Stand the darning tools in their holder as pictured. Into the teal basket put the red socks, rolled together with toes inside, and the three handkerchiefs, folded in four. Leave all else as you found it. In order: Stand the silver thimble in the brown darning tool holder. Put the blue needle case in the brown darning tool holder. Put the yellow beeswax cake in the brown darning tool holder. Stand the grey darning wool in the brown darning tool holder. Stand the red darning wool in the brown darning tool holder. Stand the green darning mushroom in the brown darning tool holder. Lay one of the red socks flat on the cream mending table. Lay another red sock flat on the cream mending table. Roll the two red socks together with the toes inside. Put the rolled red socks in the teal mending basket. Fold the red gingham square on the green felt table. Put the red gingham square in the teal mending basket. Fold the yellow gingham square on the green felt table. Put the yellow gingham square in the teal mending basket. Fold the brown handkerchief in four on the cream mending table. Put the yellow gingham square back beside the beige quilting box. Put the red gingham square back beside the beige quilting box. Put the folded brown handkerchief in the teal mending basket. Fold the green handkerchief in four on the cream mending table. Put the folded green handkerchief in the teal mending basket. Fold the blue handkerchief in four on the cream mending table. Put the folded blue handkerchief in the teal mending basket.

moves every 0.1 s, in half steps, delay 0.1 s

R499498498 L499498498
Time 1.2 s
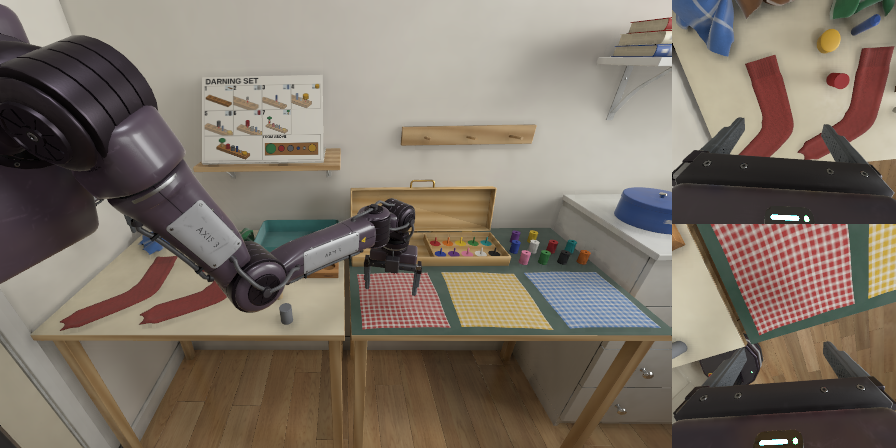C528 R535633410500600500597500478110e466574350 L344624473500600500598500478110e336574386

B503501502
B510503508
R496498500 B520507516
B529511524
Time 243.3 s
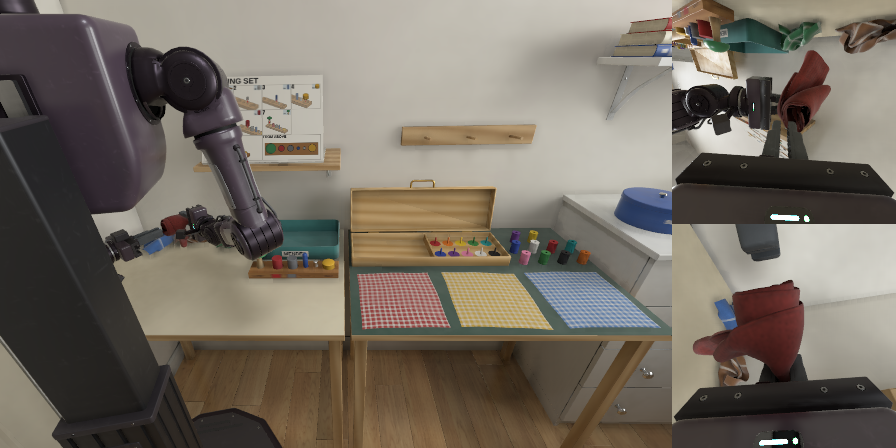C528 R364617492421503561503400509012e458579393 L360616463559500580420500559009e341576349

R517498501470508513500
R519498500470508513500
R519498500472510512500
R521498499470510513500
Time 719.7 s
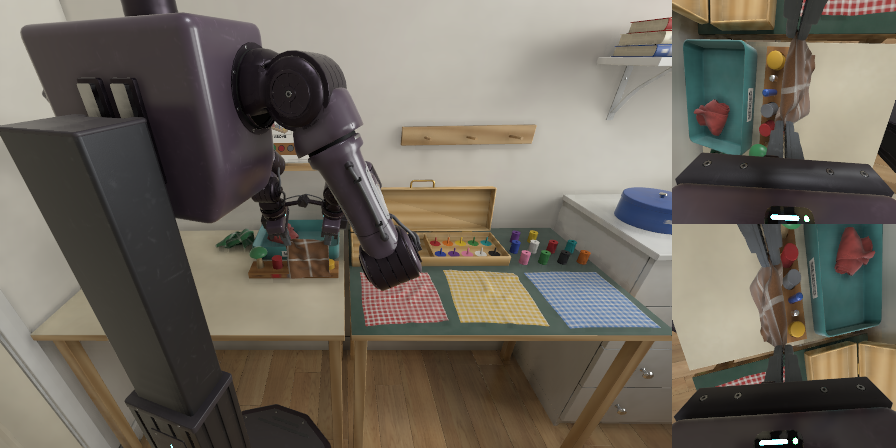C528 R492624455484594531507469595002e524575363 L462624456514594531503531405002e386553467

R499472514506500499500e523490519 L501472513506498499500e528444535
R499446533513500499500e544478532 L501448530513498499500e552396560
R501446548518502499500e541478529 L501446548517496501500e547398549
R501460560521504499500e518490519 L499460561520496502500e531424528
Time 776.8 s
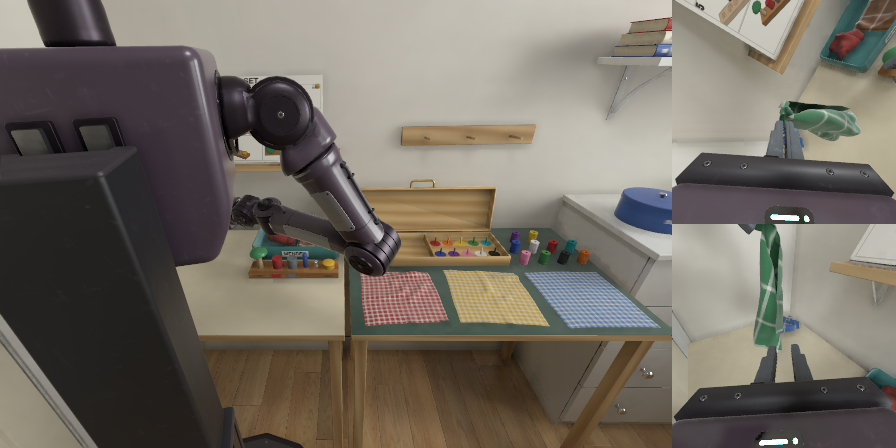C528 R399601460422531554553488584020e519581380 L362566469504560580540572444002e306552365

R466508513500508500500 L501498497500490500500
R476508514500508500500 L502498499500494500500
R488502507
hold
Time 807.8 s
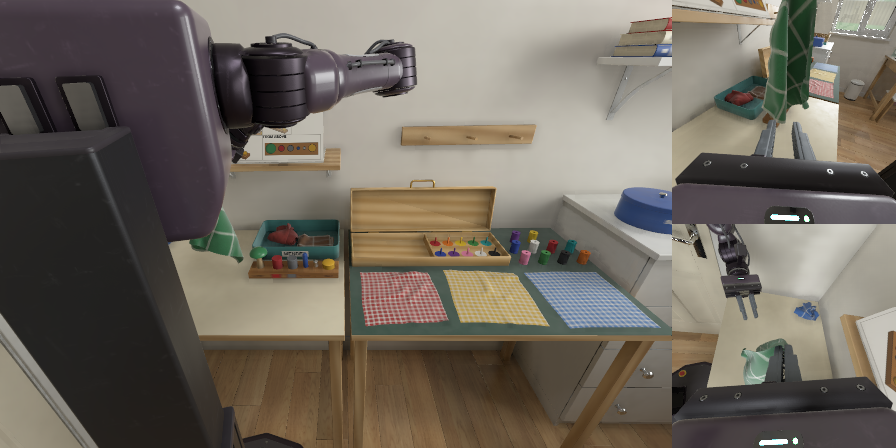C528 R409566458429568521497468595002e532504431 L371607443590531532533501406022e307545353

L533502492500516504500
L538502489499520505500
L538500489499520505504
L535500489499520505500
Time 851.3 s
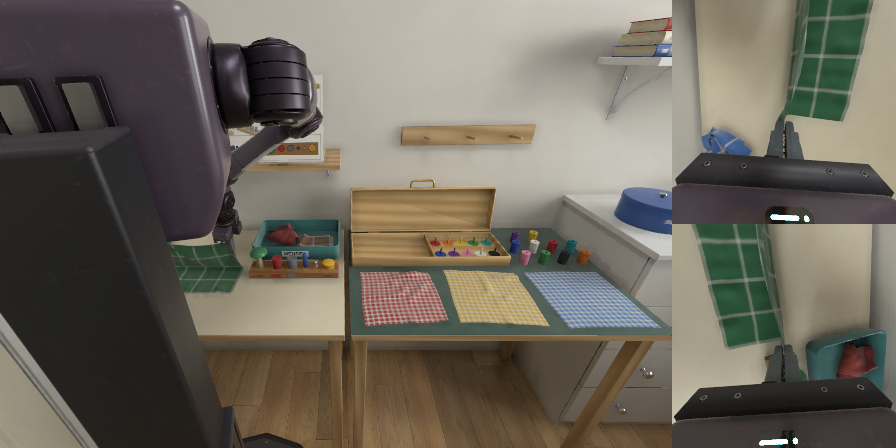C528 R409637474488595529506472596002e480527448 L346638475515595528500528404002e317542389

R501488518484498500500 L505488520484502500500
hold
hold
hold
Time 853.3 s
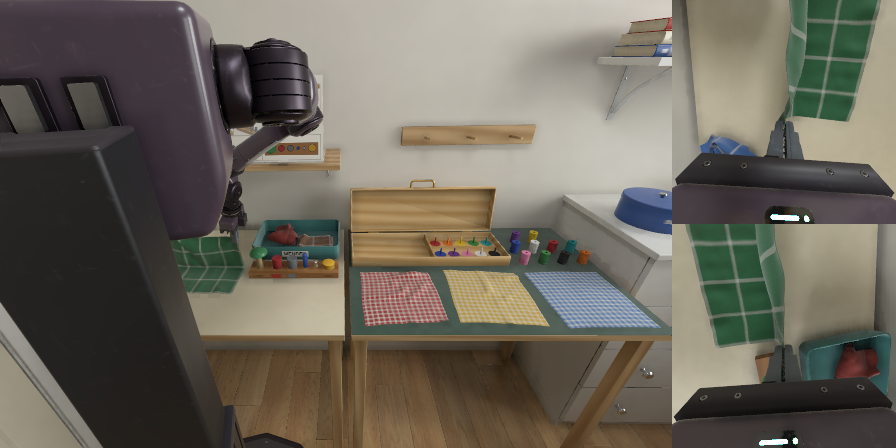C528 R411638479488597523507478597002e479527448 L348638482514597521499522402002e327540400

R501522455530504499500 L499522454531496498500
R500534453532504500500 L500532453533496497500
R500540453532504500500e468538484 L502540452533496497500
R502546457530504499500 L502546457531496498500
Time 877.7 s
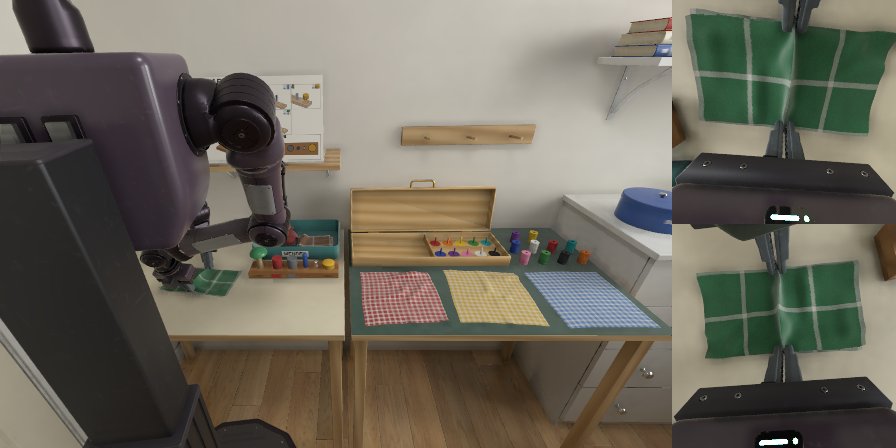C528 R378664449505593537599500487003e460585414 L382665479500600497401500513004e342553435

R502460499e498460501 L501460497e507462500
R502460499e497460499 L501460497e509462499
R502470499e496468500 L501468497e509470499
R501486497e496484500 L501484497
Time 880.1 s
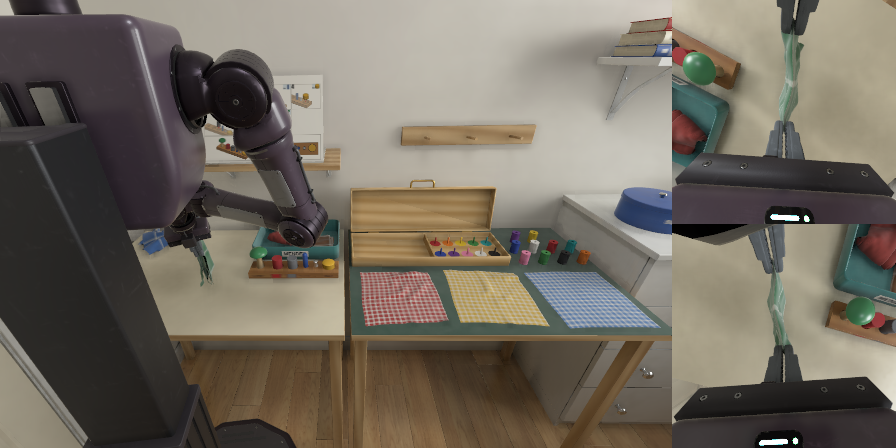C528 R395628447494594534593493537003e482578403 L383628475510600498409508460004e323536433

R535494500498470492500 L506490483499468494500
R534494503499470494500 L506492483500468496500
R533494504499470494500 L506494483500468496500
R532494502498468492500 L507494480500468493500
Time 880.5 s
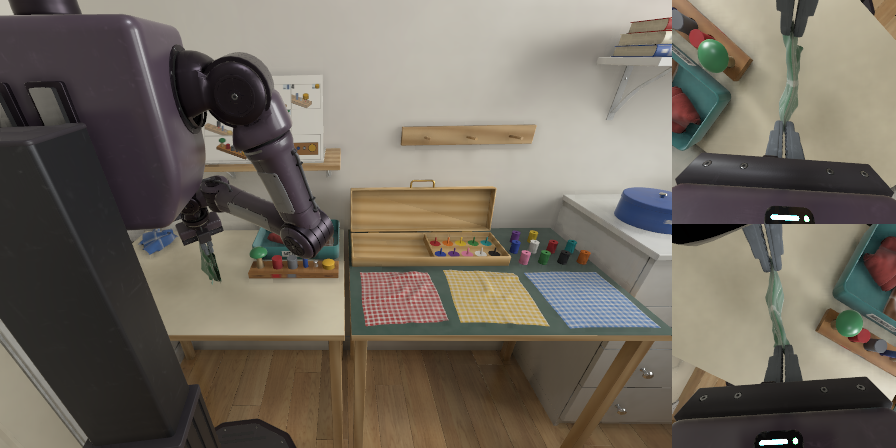C528 R403626448491595530581490557003e485579394 L384627472514599500422511439003e318538430

R530494503499468491500e481508472 L507494480500468493500
R530496503499470491500e481508476 L507494480501468495500
R531496505499470491500e482506478 L508494482501466495500
R531496505500470493500e481504479 L510496478501466495500
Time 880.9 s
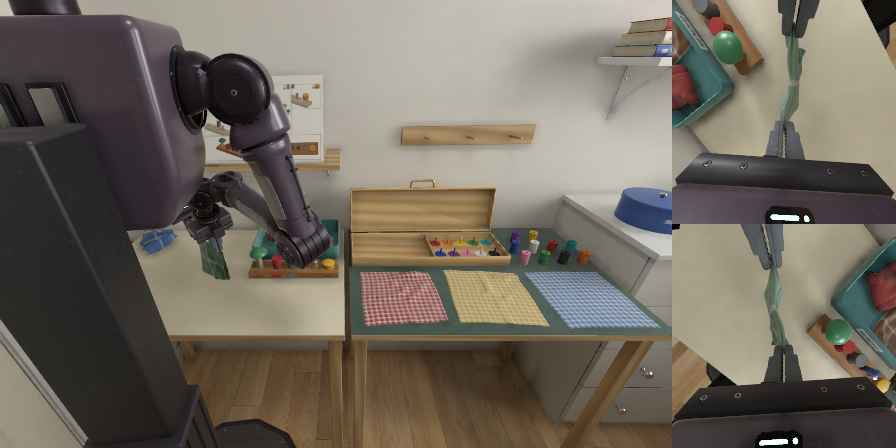C528 R409625449490596527564486575003e483581387 L386626468518598505440515422003e314541425

R527494507500470493500e480506482 L509496476501468495500
R527496507502470492500e475504478 L512494477503468494500
R526496508502470492500e482504481 L512496477504468495500
R526498508502470492500e486502485 L514498476502468496500
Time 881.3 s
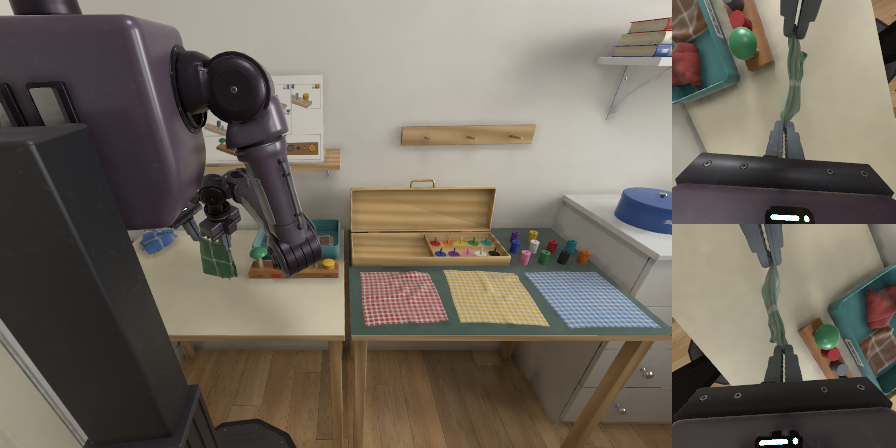C528 R416624451489596525544482588003e480582382 L388625464520597512462519409003e310543421

R524496509503470494500e489500493 L515496477502468496500
R524498509503468494500e491502501 L515496477504468495500
R524498509503468494500e491502505 L516498476504468495500
R521498508503470494500e496502509 L516498476505468497500
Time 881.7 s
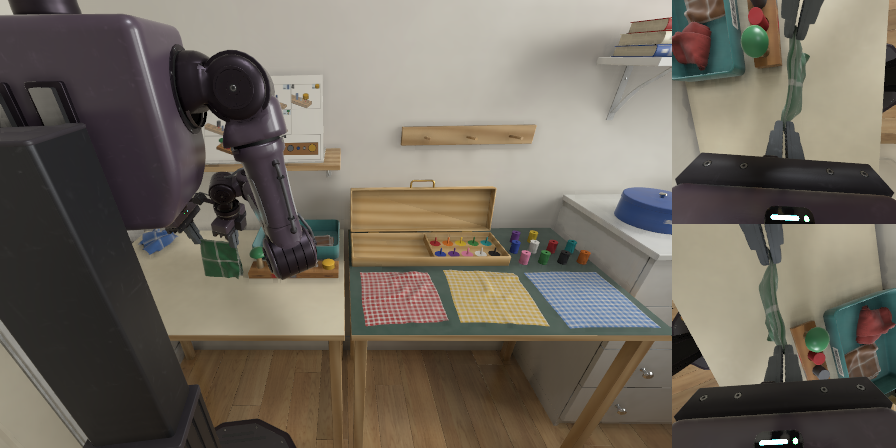C528 R421624453488596525521478595003e478582380 L391624459520596519486522403003e309546417

R521498508504470495500e511500514 L518498475504468500500
R519498509504470500500e531496521 L520498474504468500500
R519498509505468501500e545492525 L522498475504468500500
R519498509505468501500e546488524 L522498475505468501500
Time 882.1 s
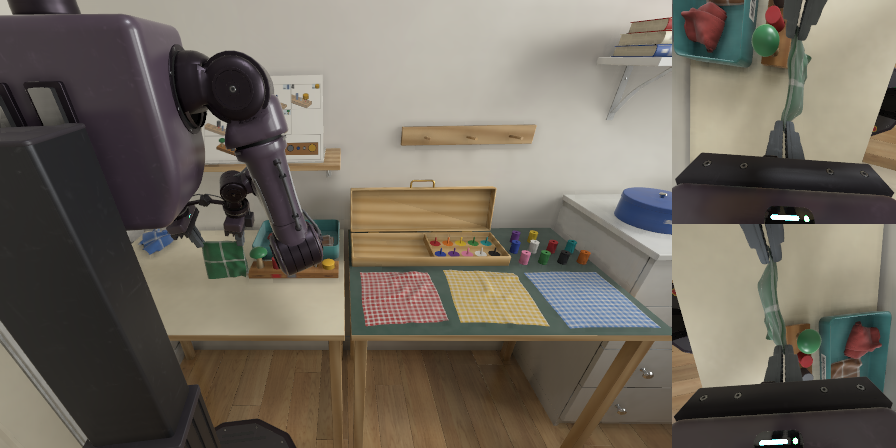C528 R425624456485596525498475597003e481581382 L394624454515595527510525404003e311550416

R517498509505470501500e542486520 L522498475505468501500
R514498508505470501500e539484519 L522498475504468502500
R512498509505468501500e545480525 L522500475504466502500
R512498509504470502500e547476528 L522500478505468501500e553518515
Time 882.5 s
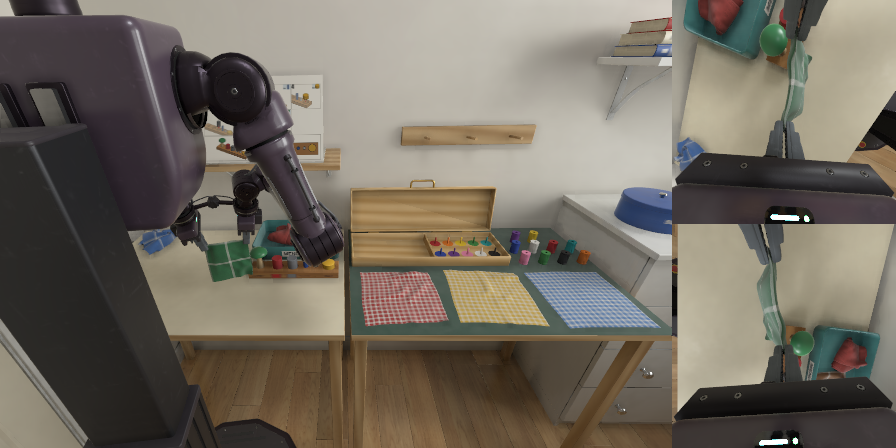C528 R428624458478595524476471593003e491579386 L399624449507594533533529410003e319556416

R509500504503482501500e530484519 L512498486503482501500e532504516
Re510494508 L504498495500494500500
hold
R495498496500500500500
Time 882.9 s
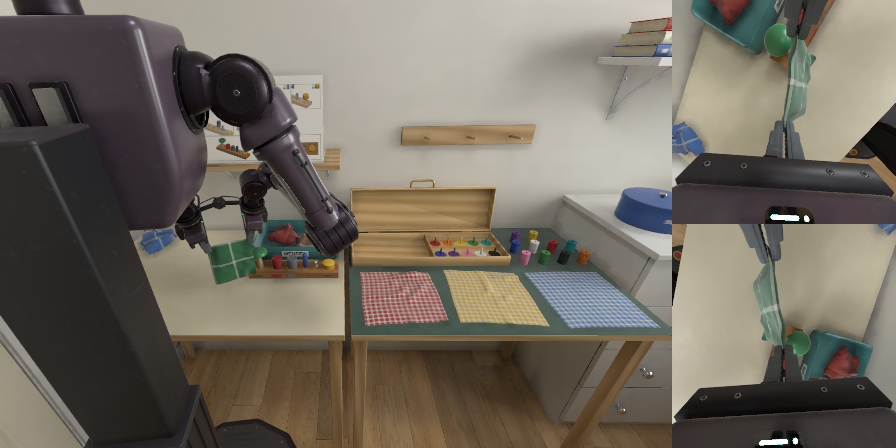C528 R430624459475594523466469589003e498575389 L402624447502594535543530415003e326559419

hold
hold
hold
L499498498 B502498493
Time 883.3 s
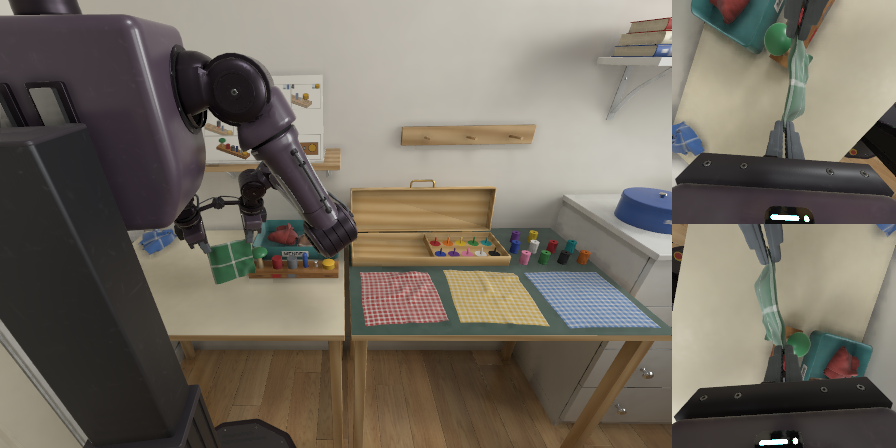C528 R430624459475594523466469589003e498575389 L402624447503594534543530415003e326559418

B506493479
R502500499 B510487463
B513481450
B515478440
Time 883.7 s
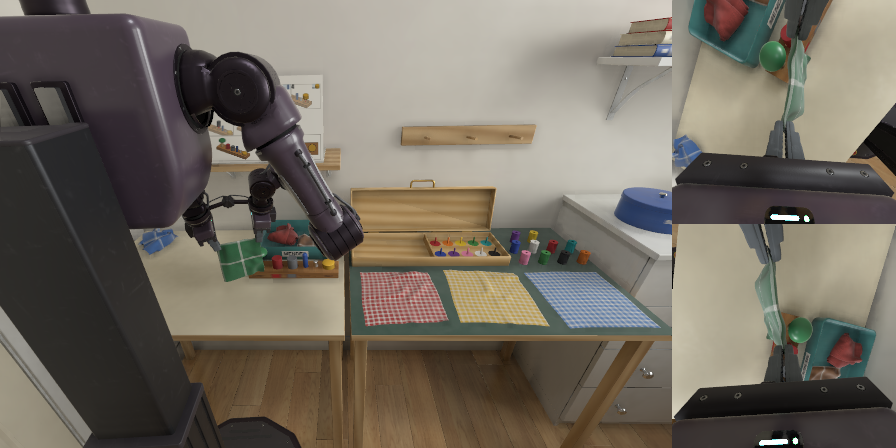C528 R440623460477594525473469591003e502575387 L411624450506594534537530412003e332559426

B517475433
B518475431
B517476433
B515478438
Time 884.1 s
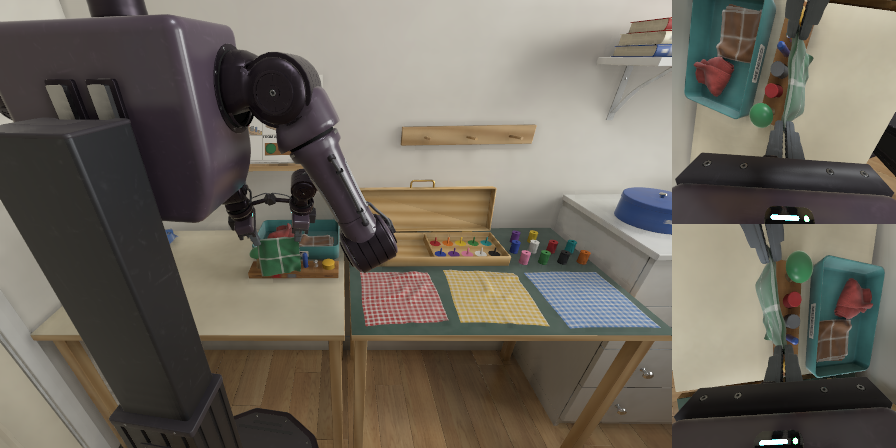C528 R472624461482594529492469595003e515575376 L441624457512594532518530406003e357559448

B513481447
B510486460
B506491476
B502496491
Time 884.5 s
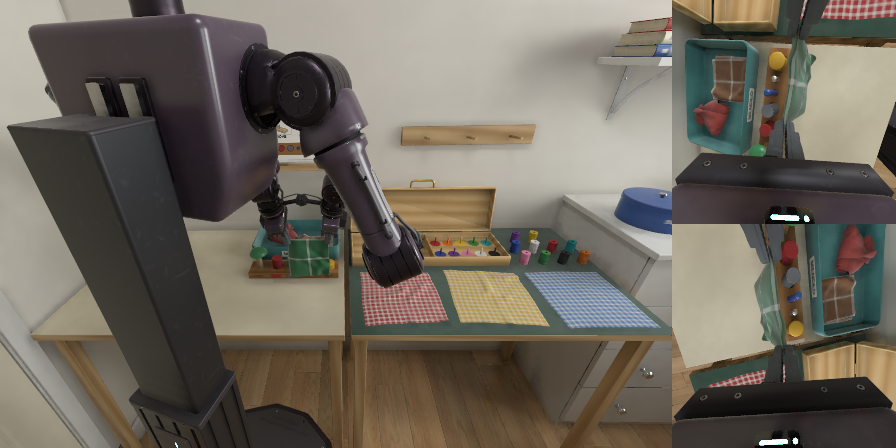C528 R493624456486594531506469595003e524575365 L462624457516594530504530405003e379559462

hold
hold
hold
hold
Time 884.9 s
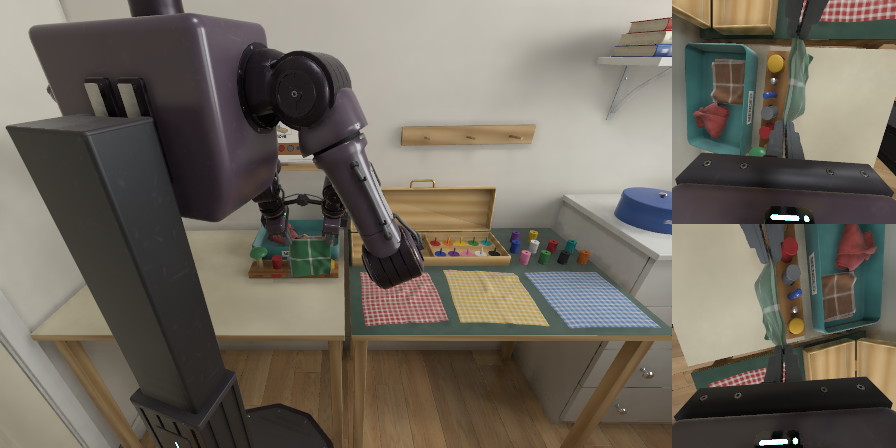C528 R493624456487594531506469595003e525575364 L462624457517594530503530405003e382559463

hold
hold
hold
hold
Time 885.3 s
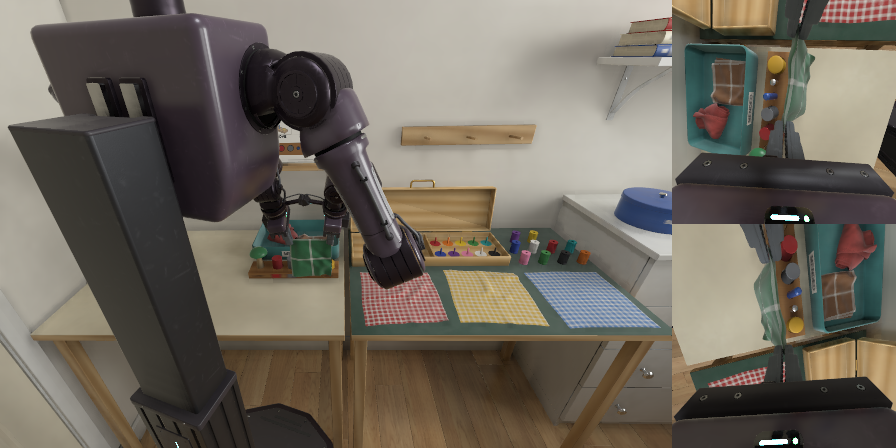C528 R494624456487594531506469595003e525575364 L463624457517594530503530405003e382559463

hold
hold
hold
hold
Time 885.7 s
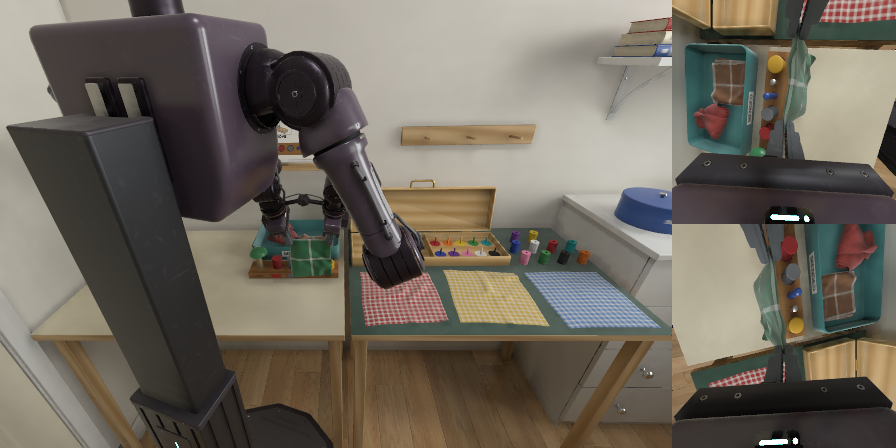C528 R494624456487594531506469595003e525575364 L463624457517594530503530405003e382559463

hold
hold
hold
R493474511506500499500e517492518 L494474510506498499500e520452542
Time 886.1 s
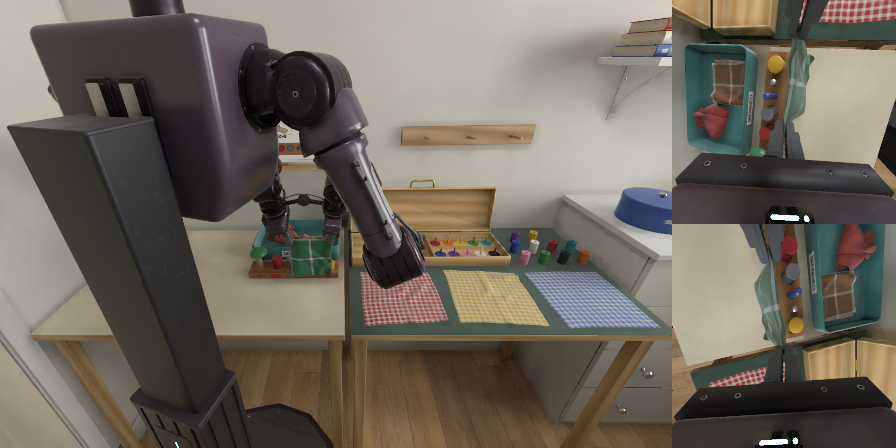C528 R494624456487594531506469595003e525575364 L463624457517594530503530405003e382559463

R486450524511500498500e534484531 L490452522512496497500e543396577
R489450541516500500500e537482531 L489450541518496499500e543390570
R496460556521502499500e524488521 L492460558520496502500e535412544
R497472567522504501500 L496472565520496502500e524430530
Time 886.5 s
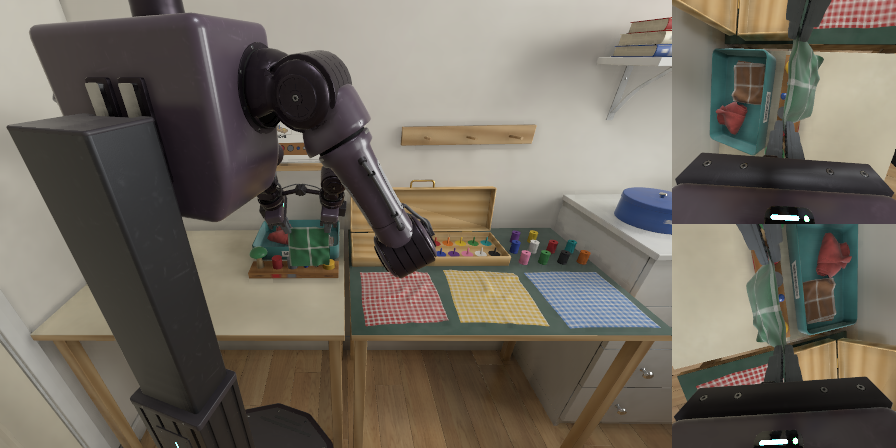C528 R492615463488591540506461592003e531572369 L461616464517590540506540408003e388543475

R496482572522502501500 L498482571521496499500e509442523
R497492574521502499500 L497494574521496499500e496466514
R497500574521504499500 L498502575519496500500e491486505
R500506574521504499500 L497506574516498500500e486486504
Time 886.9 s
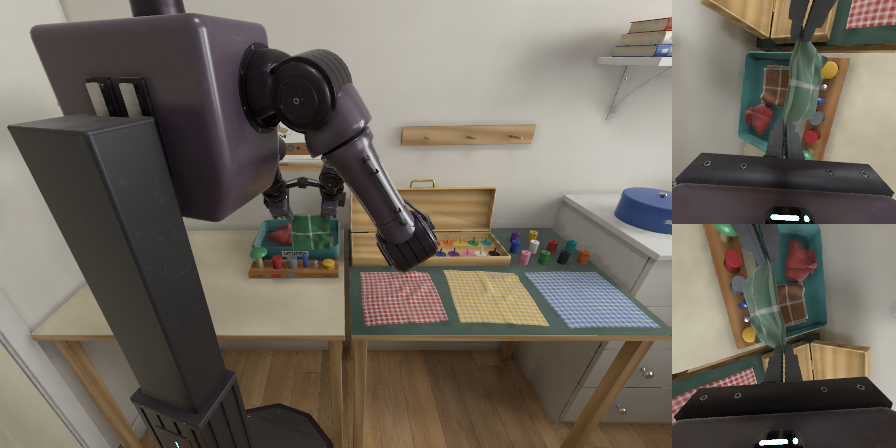C528 R492612479489584553508448585003e532572372 L462613480515583554508553416003e391531479

R500510572518502499500 L498510571516498500500e487486505
R500512572516502500500 L499510570516498500500e494482506
R500514567516502500500 L498512568513498499500e497478506
R500508544 L499508545509498499500
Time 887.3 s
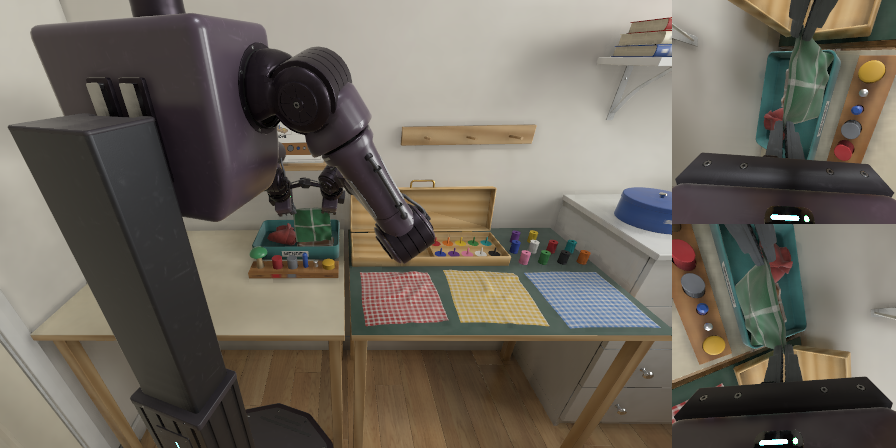C528 R492615496490577563510438578003e533571378 L462616496514576563510563423003e389528480

R497502515 L497502515
R497500499502500499500
hold
hold
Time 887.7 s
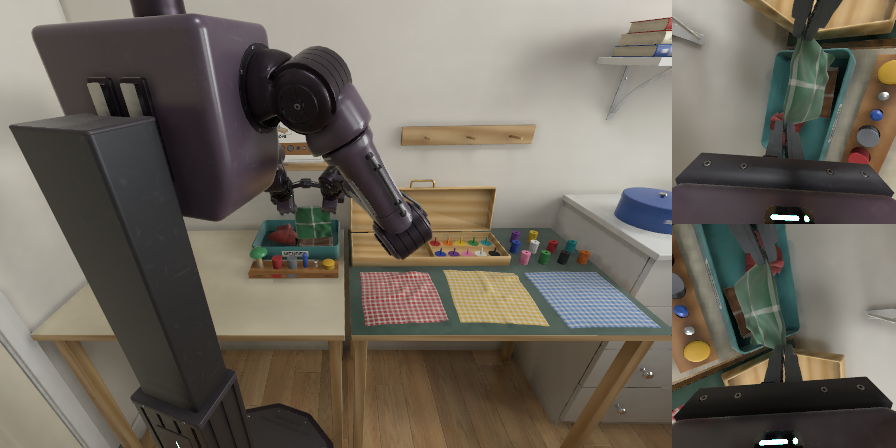C528 R492616500490575566510435575003e532571381 L462617500514574565510565424003e389526481

hold
L499500498e490510499
L501500497e469540491
Le451564480
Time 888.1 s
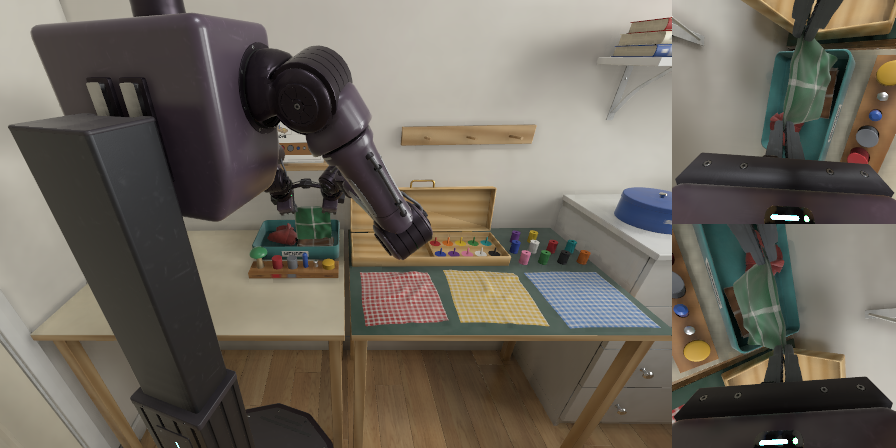C528 R492616500490575566510435575003e532571381 L462617500514574565510565424003e388527481

Le444568472
Le450560471
Le457552470
Le461546470
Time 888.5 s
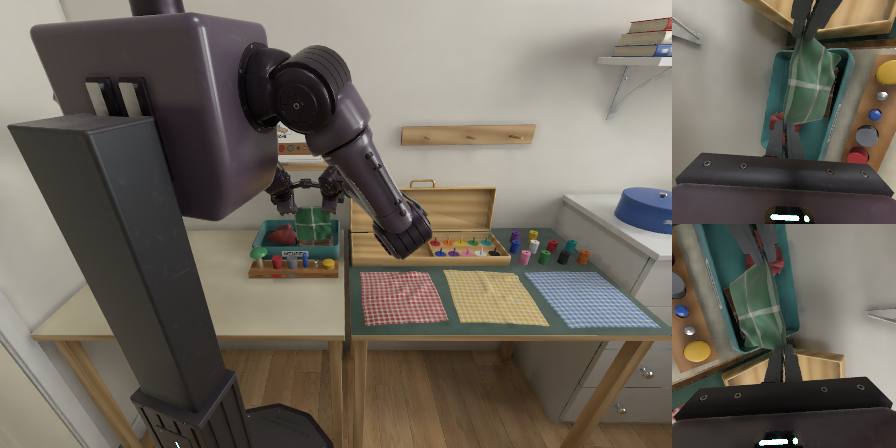C528 R492616500491575566510435575003e532571381 L462617500513575565510564424003e378542475

Le467540471
Le469534472
Le474532471
Le469538463
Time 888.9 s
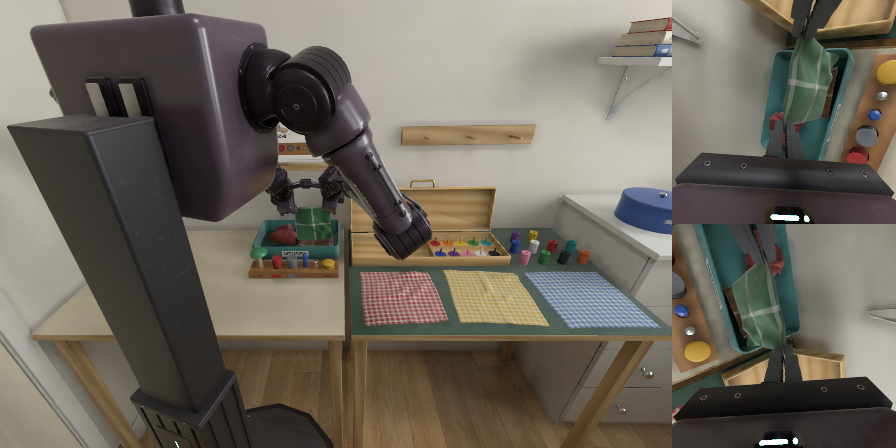C528 R492616500490575566510435575003e532571381 L462616500514574565510565424003e371550468

L495500496502500499500e476530468
Le480532466
Le488530468
Le495524473
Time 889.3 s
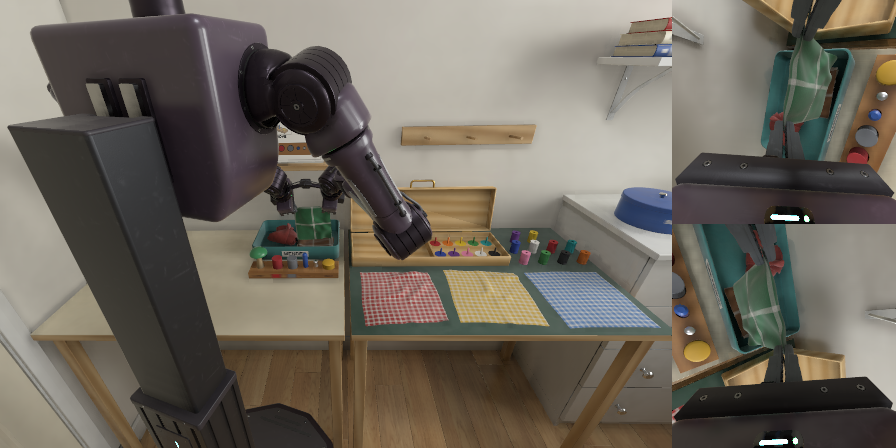C528 R492616500490575566510435575003e532572381 L462617500514574565511565424003e366558460

Le498524473
Le503524473
Le506526471
Le511526471
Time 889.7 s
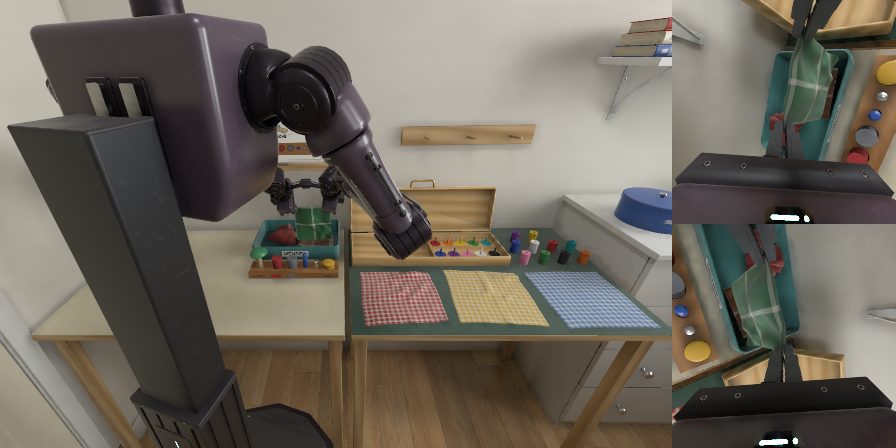C528 R492616500490575566510435575003e532571381 L462617500514574565511564424003e365563454

L499498498e514528469
Le513526471
hold
hold
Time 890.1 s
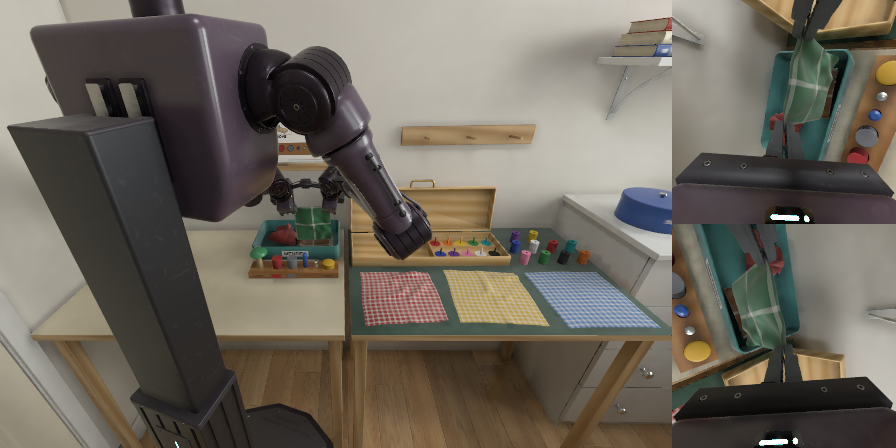C528 R492616500490575566510435575003e532572381 L462617500514574565511564424003e367569448

hold
R499498498
hold
hold
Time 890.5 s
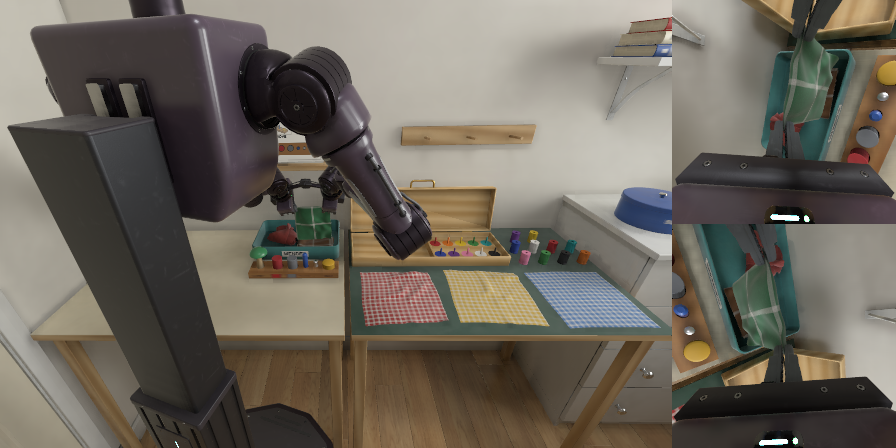C528 R492616500490575566510435575003e532572381 L462617500514574566511565425003e367569448

hold
R499518531507502500500 L499516531504500500500
R498536564512502500500 L500536563512498500500
R501544576512502500500 L499546573512498500500
R502544573512502500500 L499546573509498499500
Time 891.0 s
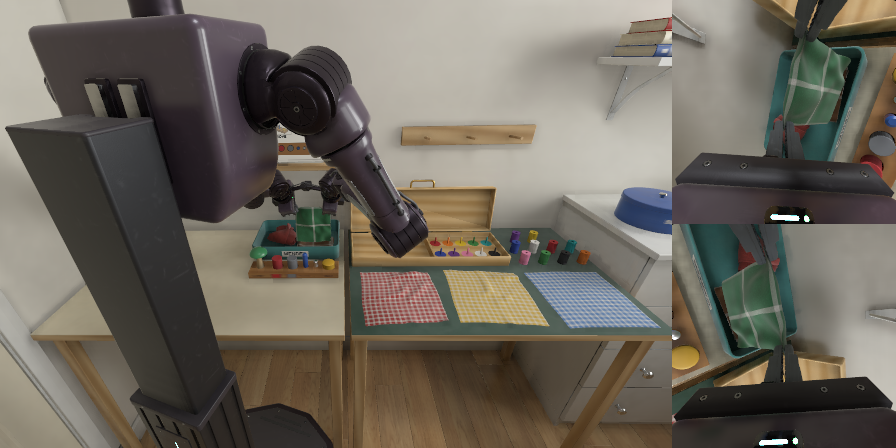C528 R492620506491572569510432573003e530572386 L462620507513571569511568427003e369570447

R500538563509500499500 L500540563508498498500
R498530555509500499500 L499532554509500499500
R497522550 L499522549507500500500
R500514547506502499500 L500514547504500500500
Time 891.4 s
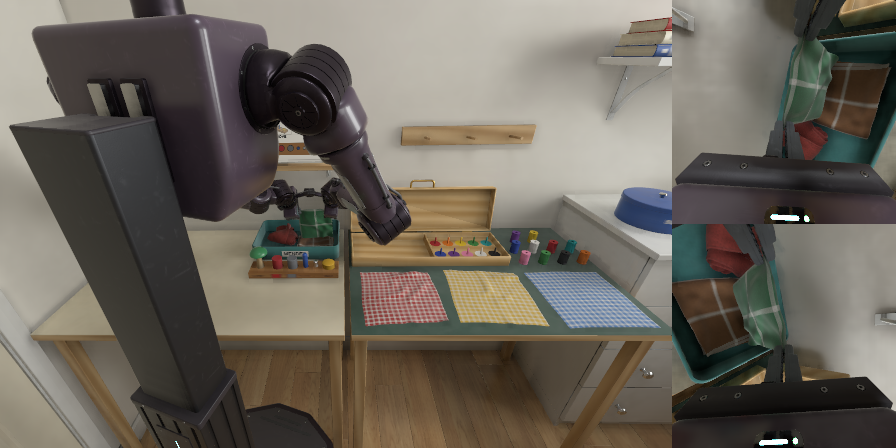C528 R492629521491567573511427568003e524572396 L462630522512567573512572432003e375571448

R501506548506502499500 L500508547504500500500
R500504547504500500500 L500504547504500500500
R499500545505500501500 L499502545504498500500
R499500538 L501500537504498500500
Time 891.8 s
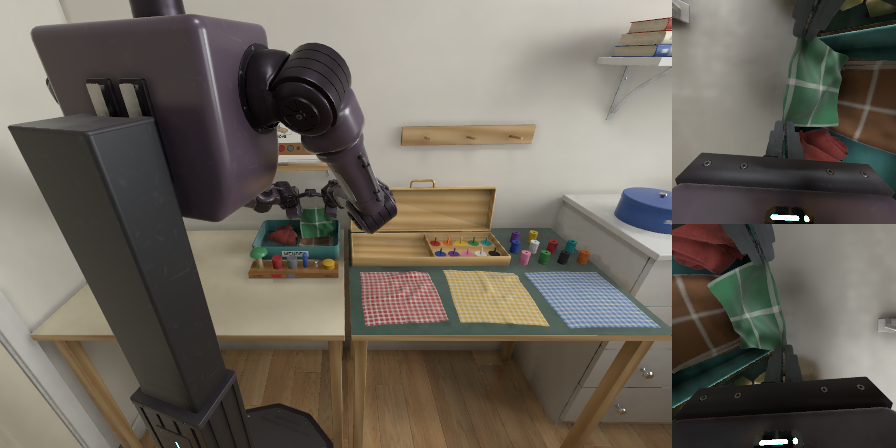C528 R493632532492565576511425565003e519570406 L462632533512564576512575435003e380570450

R500500519 L501498521
R499498503502500499500 L500498504502500499500
hold
hold
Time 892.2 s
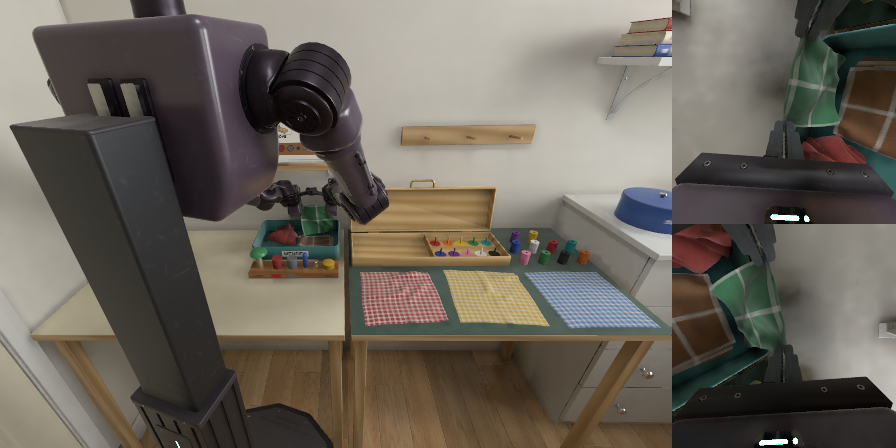C528 R492632538492563577511424564003e516569411 L462633538512563577513576436003e383570451

L498498497
hold
hold
hold
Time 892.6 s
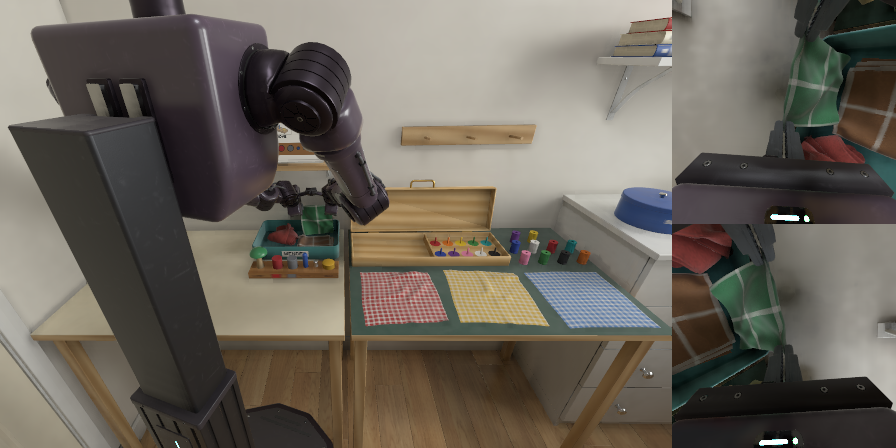C528 R492632538492563577511424564003e516569411 L462633538512562577513576436003e383570451

hold
hold
R501498497
hold
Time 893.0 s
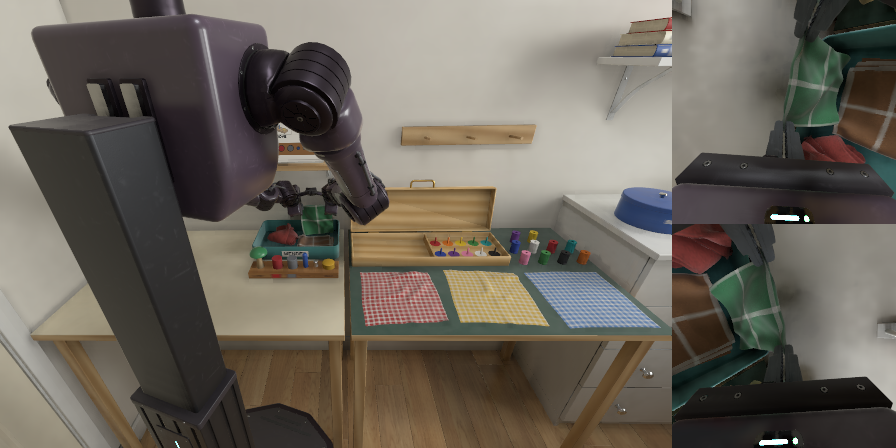C528 R492632538492563577511424564003e516569411 L462633538512563577513576436003e383570451

hold
hold
hold
R499510498498500501500 L499510498497502499500
R500522496496500500500 L501520497495502499500
